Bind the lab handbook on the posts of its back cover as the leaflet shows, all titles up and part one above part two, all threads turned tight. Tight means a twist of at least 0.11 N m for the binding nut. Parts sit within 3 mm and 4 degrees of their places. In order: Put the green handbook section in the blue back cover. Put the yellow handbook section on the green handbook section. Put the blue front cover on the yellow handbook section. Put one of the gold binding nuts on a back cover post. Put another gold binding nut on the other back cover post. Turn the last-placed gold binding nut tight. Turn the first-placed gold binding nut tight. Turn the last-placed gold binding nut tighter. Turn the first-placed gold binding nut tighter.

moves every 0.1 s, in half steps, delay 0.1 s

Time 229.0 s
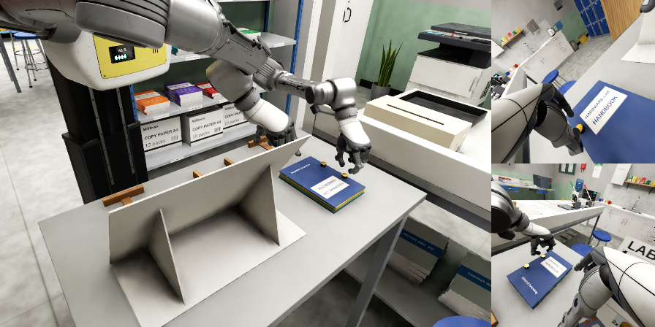C533 R528600426518593533584503446071t509490633i517607636m507547581r489543572e463509353 L582625440502600497457503590012t516469623i518428623m506453579r489457571e524585537

R563578541512508490500 L496500501500462500500
R564576535512506490500 L498500501502464499500
R563570531512506490500 L498500501502466499500
R551556522509504492500 L497500500500472500500
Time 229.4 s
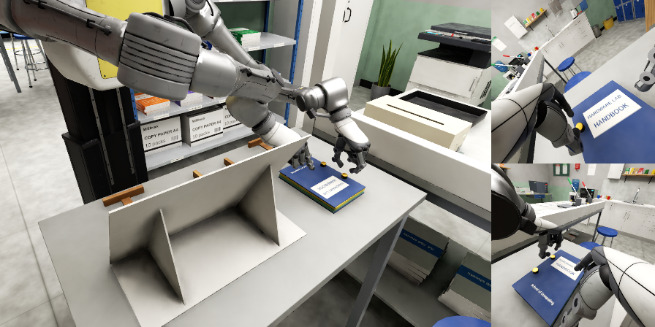C533 R542617435525588541582503443071t509490633i517607636m507547581r489543572e470528362 L582625440502600498434503575012t516469623i518428623m506453579r489457571e518592534

R539540514506504495500 L497498500500480500500
R520520504 L497498500502490499500
L497498500502496499500
R499498496500500497500
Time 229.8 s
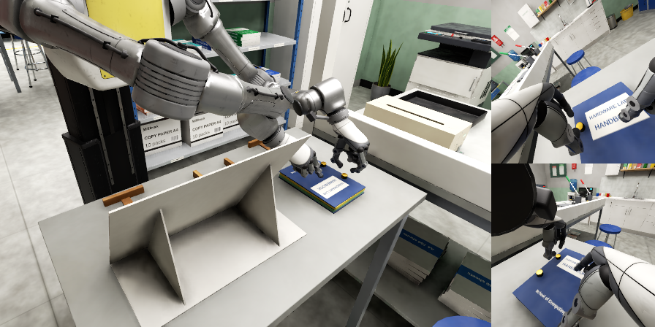C533 R549624438528585544581504441071t509490633i517607636m507547581r489543572e472538368 L582625440502600498425503567012t516469623i518428623m506453579r489457571e515595531

hold
hold
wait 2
R499498498
hold
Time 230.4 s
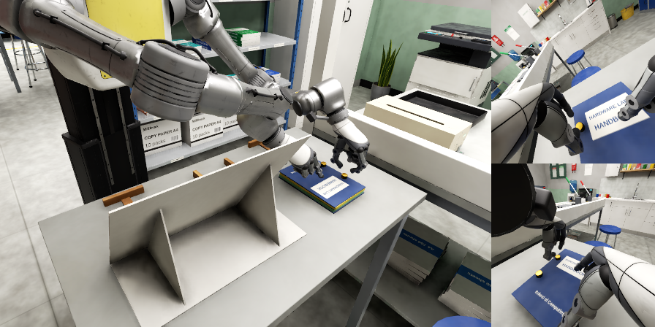C533 R549624438529585544581503441071t509490633i517607636m507547581r489543572e471539368 L582626440503600498425503567012t516469623i518428623m506453579r489457571e515595531

R497498497
hold
hold
hold
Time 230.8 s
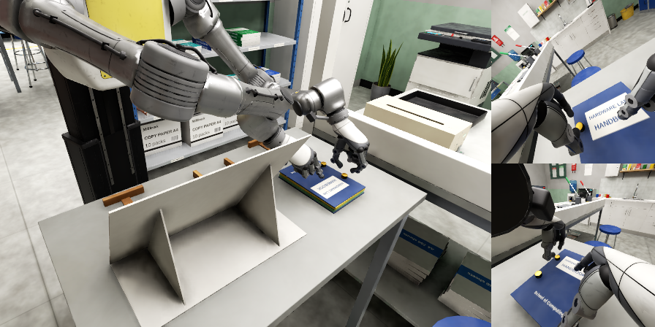C533 R549624438529585544581503441071t509490633i517607636m507547581r489543572e471539367 L582625440503600498425503567012t516469623i518428623m506453579r489457571e515595531

Le493510485
Le474528467
Le462540449
Le457540440
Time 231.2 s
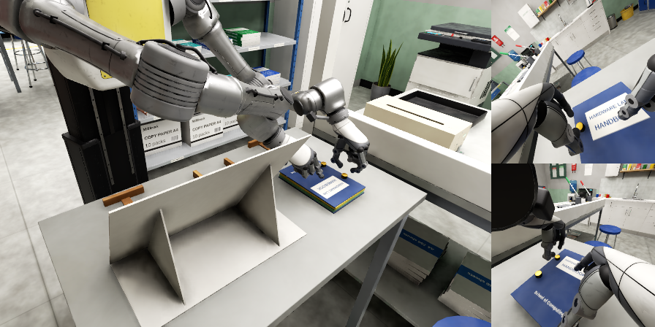C533 R549624438529585544581503441071t509490633i517607636m507547581r489543572e471539367 L582625440502600498426503567012t516469623i518428623m506453579r489457571e513598529

L497498500e455536435
Le467524449
hold
L498498501
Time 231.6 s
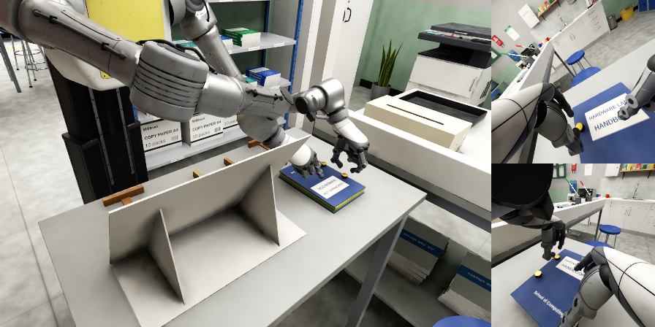C533 R549624438529585544581503441071t509490633i517607636m507547581r489543572e471539367 L582625440502600497426503567012t516469623i518428623m506453579r489457571e504605518

L498498501
hold
hold
R497504500
R498516501
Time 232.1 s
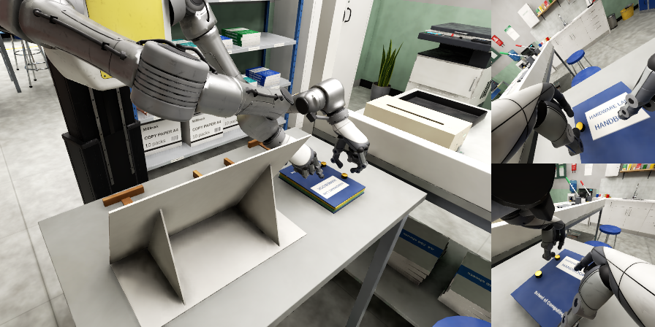C533 R549624438529585544581503441071t509490633i517607636m507547581r489543572e471539367 L582625440502600498426503567012t516469623i518428623m506453579r489457571e504605517

R501524502
R501526502
R500518500
hold
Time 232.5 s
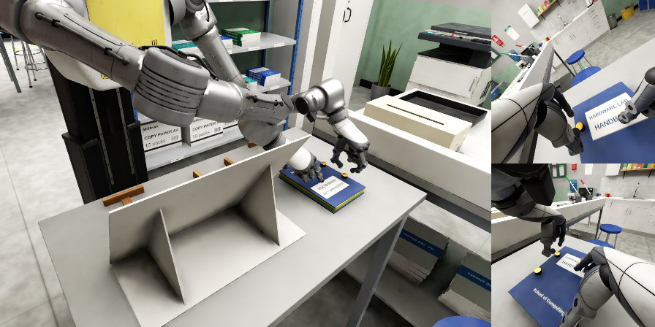C533 R550629438529585544581503441071t509490633i517607636m507547581r489543572e471543369 L582625440502600498426503567012t516469623i518428623m506453579r489457571e504605517

hold
hold
R497502500
R497508500
R497512500
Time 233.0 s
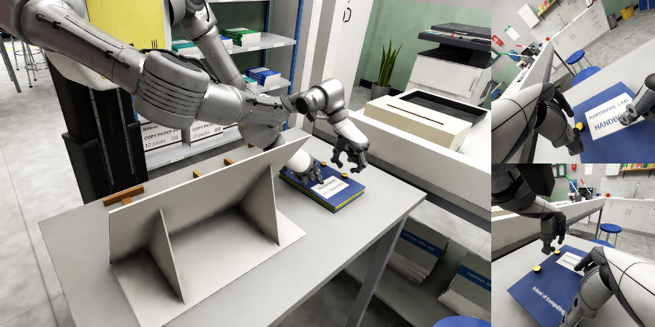C533 R550630438529585544581503441071t509490633i517607636m507547581r489543572e471544370 L582625440502600498426503567012t516469623i518428623m506453579r489457571e504605517

R497512500i499506498
R497516500i499507498
R497520500t500501500i498507497
Ri498507497
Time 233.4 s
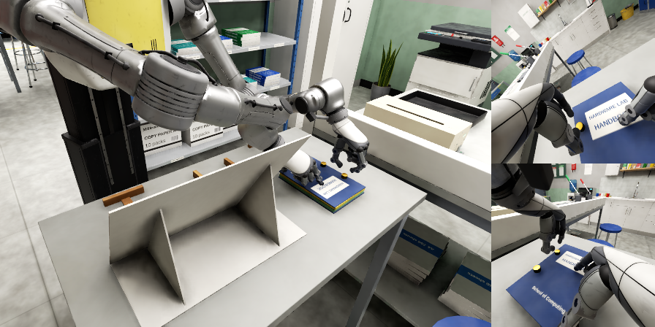C533 R550631438529585544581503441072t509490633i518609636m507547581r489543572e471544370 L581625440503600498426503567012t516469623i518428623m506453579r489457571e504605517

hold
Ri497504499
hold
Rt500502501
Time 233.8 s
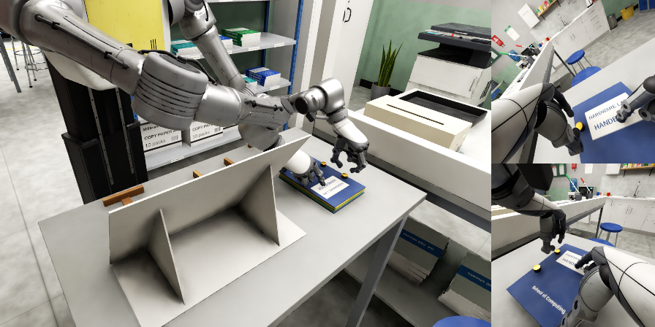C533 R550631438528585545581504442076t509489632i518614634m507547581r489543572e471544370 L582625440503600498426503567012t516469623i518428623m506453579r489457571e504605517

R496522498i496501499
hold
Ri495500499
L500502500
Ri495499500 L502512499
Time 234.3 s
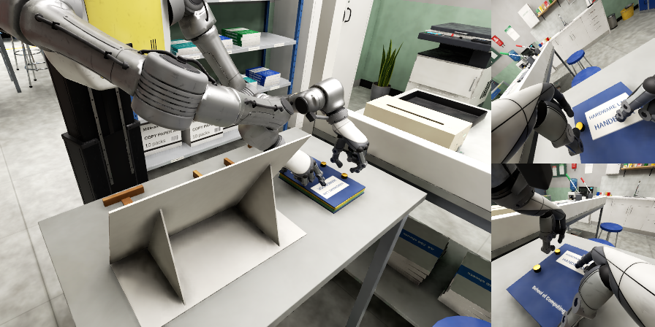C533 R550631438528585545581504442075t509489633i518615633m507547581r489543572e471544370 L582625440503600498426503567012t516469623i518428623m506453579r489457571e504605517

Rt500502501i495498500 L503522497
Ri495496500 L503524497
Ri495495500 L502522499
Rt500503501i495494501 L500518497
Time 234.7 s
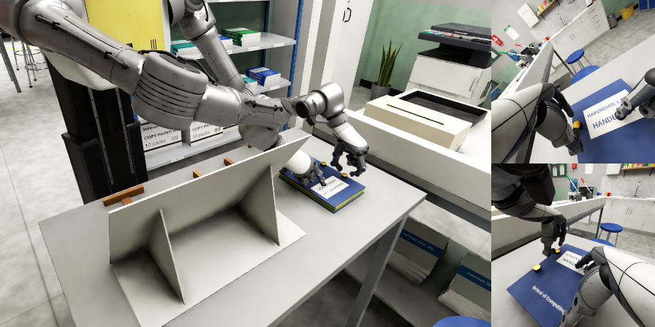C533 R550631438529585545581503442076t509489633i517614633m507547581r489543572e471544370 L582630440502600498426503567012t516469623i518428623m506453579r489457571e503606517

Ri495492502 L499514498
R494522500t501504501i495490502 L499508498
Ri495488502
Rt501505501i495486503 L499500498
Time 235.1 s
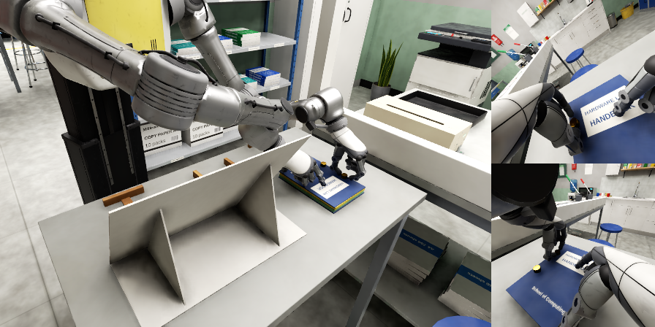C533 R550631438529585545581503441076t508488632i517613634m507547581r489543572e471544370 L582632440503600498426503567012t516469623i518428623m506453579r489457571e502606517

Rt501506502i495485503
Rt501507502i495484503
Rt501508502i495485503
L500498500
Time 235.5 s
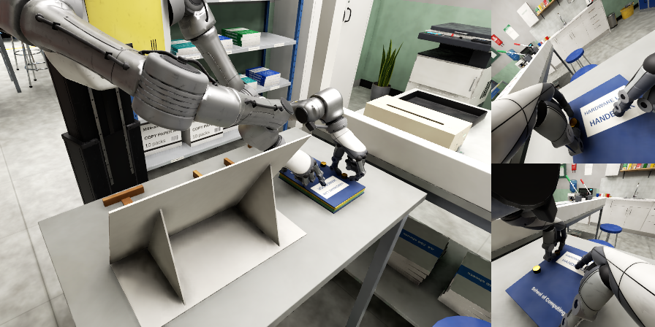C533 R550631438529585544581503441077t508487632i517612634m507547581r489543572e471544370 L582632440503600498426503567012t516469623i518428623m506453579r489457571e502606517

Rt501509503
Rt501510503
Rt501509502 L500500500
hold
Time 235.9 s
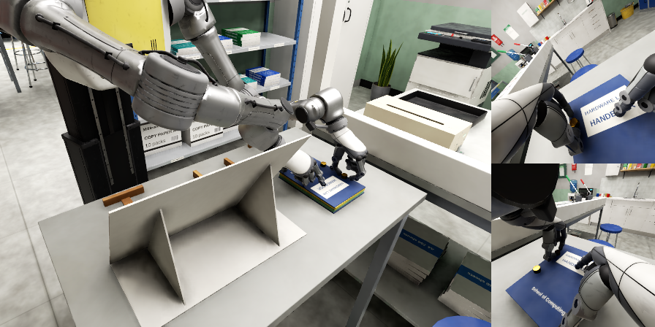C533 R550631438529585544581503441076t508487632i517612634m507547581r489543572e471544370 L582632440503600498426503567012t516469623i518429623m506453579r489457571e502606517

hold
Rt501508502
Rt501507502
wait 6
Ri495485503
hold
hold
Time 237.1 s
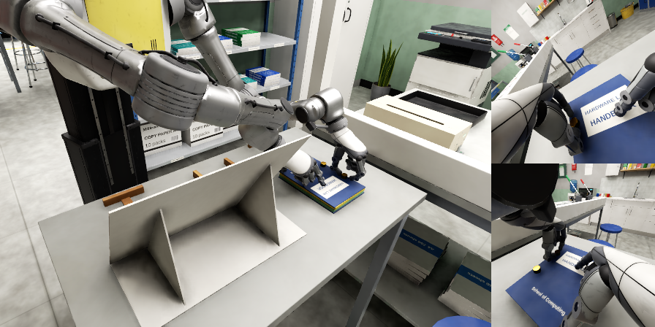C533 R550631438529585545581503441077t508487632i517612634m507547581r489543572e471544370 L583632440503600498426503567012t516469623i518428623m506453579r489457571e502606517

hold
L497498497500502500500t500498499
L495500497500504500500t501494499i500504500
L496500498500502500500
Ri494485502 L499500498500506500500t501495500i501505500m500500501
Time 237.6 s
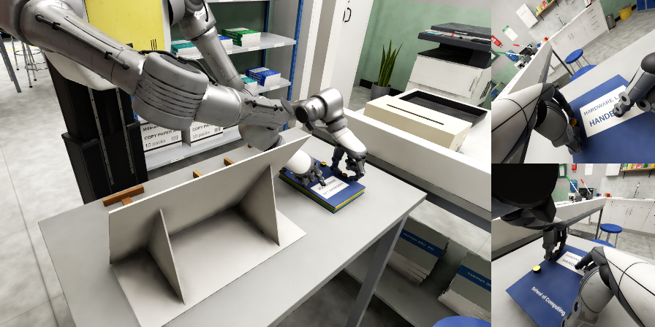C533 R550631438529585545581503442077t508487632i517612634m507547581r489543572e471544370 L582632440502600498427503568009t517466622i518430624m506453579r489457571e503606517

L500498497500544500500t500501500i501505500
L502500499500586500500i501505500
L503500500500612500500i500505500e596424547
L503498500498618501500i500505500
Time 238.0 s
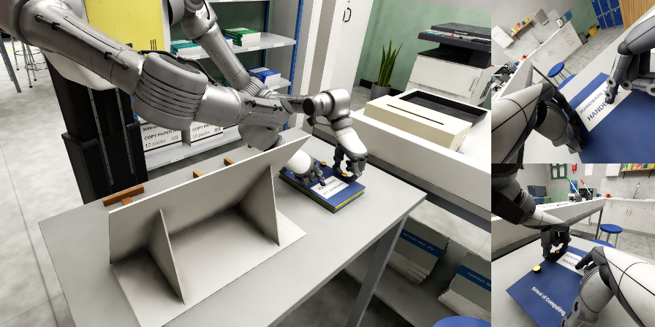C533 R550631438529585544581503442077t508487632i516612634m507547581r489543572e471544370 L582633440502600498458503591007t517467622i519435624m506453580r489457571e509601523

L500498497500618503500t500497499i500502499e596414476
Ri495486503 L500498497500618503500t501493498i501505497m500500497r500499498
L499500498500620503500t501489497i502509495r500500497
L499498498500618503500t501490497m500500496r500500497
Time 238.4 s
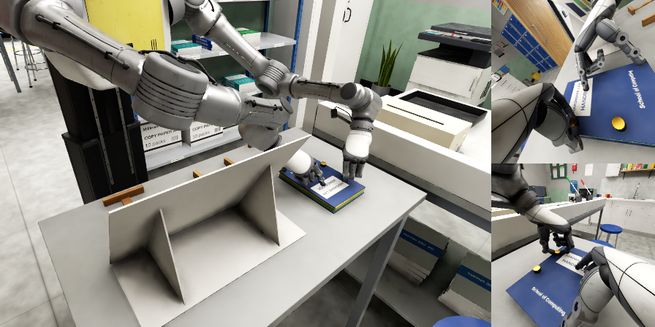C533 R550631438529585544581503442076t508487632i516611635m507547581r489543572e471544370 L582633439500600497540502592005t517466622i519436623m506453579r489456570e528585521

Ri496487502 L499498498500618503500t500492498m500500497r500500497
L499496498501614502500t500494499i501506498
L497496500501584502500t500498500i500502500m500500501r500500501
Ri496487502 L498496501503550500500t500501500i500501500m500500502
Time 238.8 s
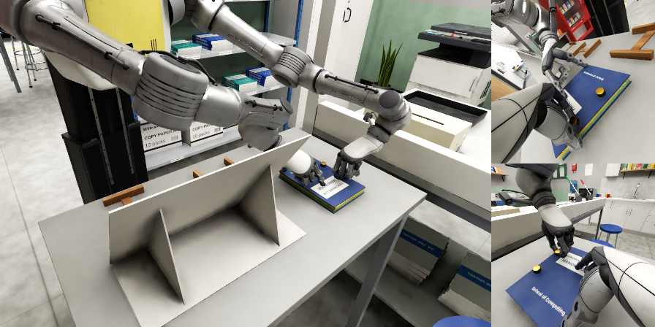C533 R550631438529585544581502442076t508487632i516611634m507547581r489543572e471544370 L582633439497600497595504531003t517464622i519435623m507453575r489456567e539564491

L498496501503522500500t500502500i500500499
Ri496486503 L497498503503500500500i500500499
L497500503503458500500t500502500i500500499
L498500504502416499500t499504500i500499499
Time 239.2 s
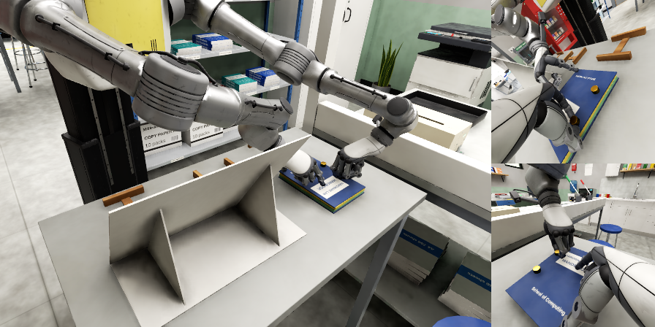C533 R550631438529585544581503441076t508487632i516611635m507547581r489543572e471544370 L582633439497600499597504526006t517465622i519433623m507453577r489457568e539561486

L498498507500390500500t500503500i500498500
Ri496487502 L500496506497382500500i500498500
L498496501497380500500
L497498500497380500500i499498500m500500501r500500501
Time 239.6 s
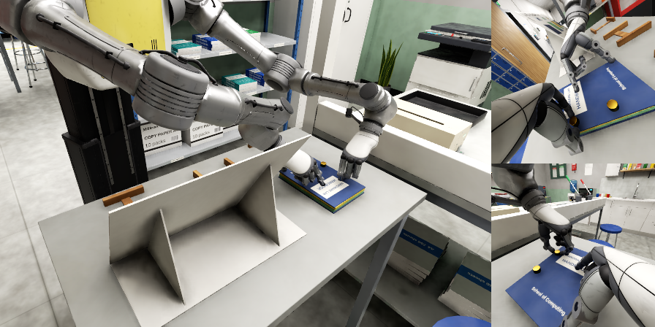C533 R550631438529585544581503441076t508487632i516611635m507547581r489543572e471544370 L583633439499600499552502585010t517468622i519431623m507453577r489457569e535577512

Ri496487502 L496500501494382500500t500501500m500500502r500500502
L496500501496382498500t500500501i499500501m500500503r500500503e409584535
Ri496486503 L494498500496382498500t500496501i500504501
L496498498497386497500t501496500
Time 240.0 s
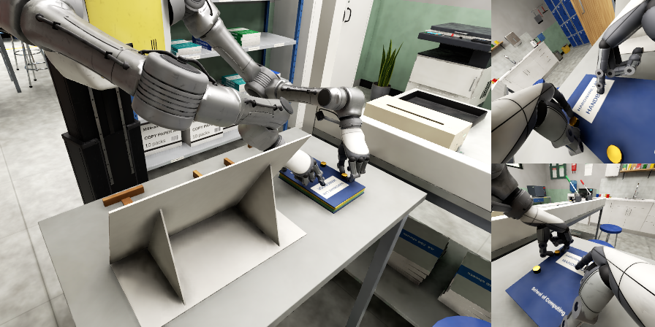C533 R550631438529585544581502441076t508487632i516611634m507547581r489543572e471544370 L582632440500600498462502593010t517468623i518431624m507453580r489457571e515597526

L497498497497422497500t501495500i501505500
Ri496486502 L497498497500466497500t501494500i501506500
Ri496487502 Lt500499500i501506500
Lt500497499i500502499
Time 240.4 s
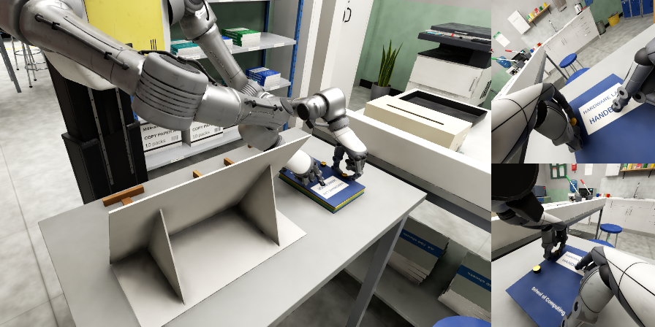C533 R550631438529585544581503441076t508487632i516611635m507547581r489543572e471544370 L582632440502600498433503574005t517465623i519434625m507453580r489457572e506603522

Lt501494497i501506496m500500498r500500498
Lt501490496i501509494m500500496r500500497
L499500498t501489496i502510495r500500497
L499502498t501489497m500500497r500500497
Lt501489497m500500497r500500497
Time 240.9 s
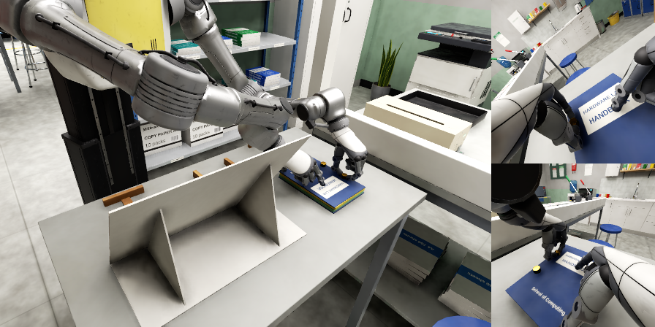C533 R550631438529585544581502441076t508487632i516611634m507547581r489543572e471544370 L582633440502600498433503574004t517465622i519436623m507453576r489457569e506603522

Lt501490497i501509496m500500497r500500497
Lt501490497m500500497r500500497
L500500497t501493498i501506497m500500497r500499497
Lt500495499i500504499m500500497r500499497
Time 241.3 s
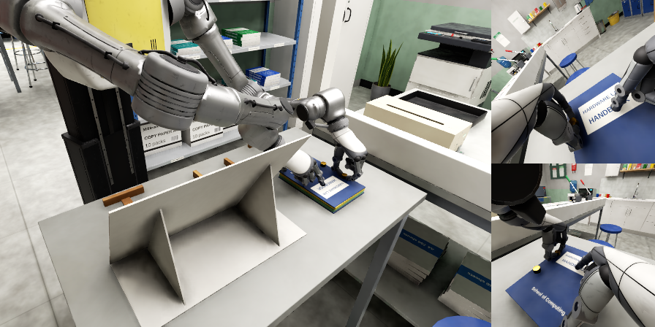C533 R550631438529585544581503441076t508487632i516611634m507547581r489543572e471544370 L582633440502600498433503574004t517464622i519436623m507453573r489456565e506603522

L499500498500498500500m500499497
Ri497486503 L499500498500488500500t501493498i501505498r500499498
Lt501492498i501507497m500499498
L500500497500534500500t501491497r500499498
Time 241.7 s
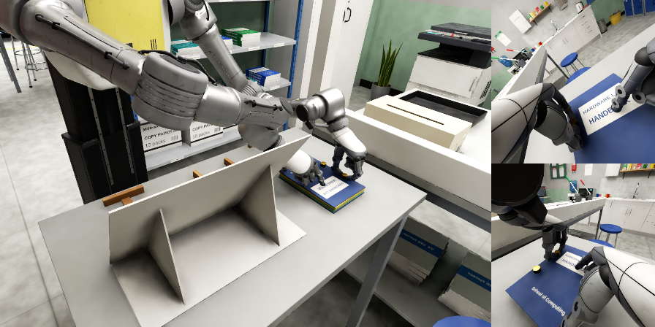C533 R550631438529585544581503441076t508487632i516611634m507547581r489543572e471544370 L582633440502600498431503572005t517465622i518435624m507452570r489455562e506604521

L500502497500586500500t501490497i502508496r500499499e570446545
L503500500500612500500t501489496i502508496
L504498499498618501500t501489497e597412509
L504498499498618501500t501490497i501508497m500499499
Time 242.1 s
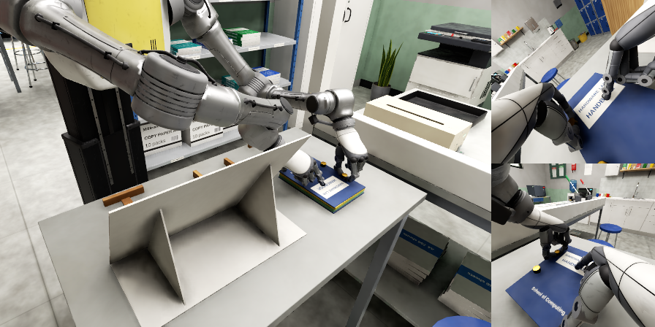C533 R550631438529585544581503441076t508487632i517611635m507547581r489543572e471544370 L582633439502600498470502595004t517464622i519437623m507452568r489454561e516595528

L503498497500618503500t501490497
L503498495500620503500
L503498495500620503500
L500500494500620503500
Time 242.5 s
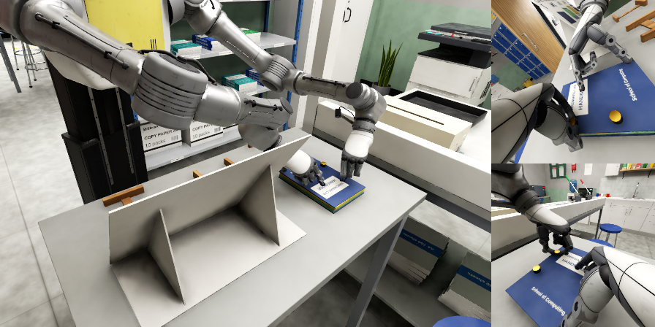C533 R550631438529585544581503441076t508487632i517611635m507547581r489543572e471544370 L582633439500600498551502586004t517464622i519436623m507451568r489454561e533578517

Ri496486502 L499500496501610502500t501493498i501506498
L499498498503580500500t500498500i500502500
L498498501503546500500t500501500i500500501
L498498504503520500500t500502500i500499500
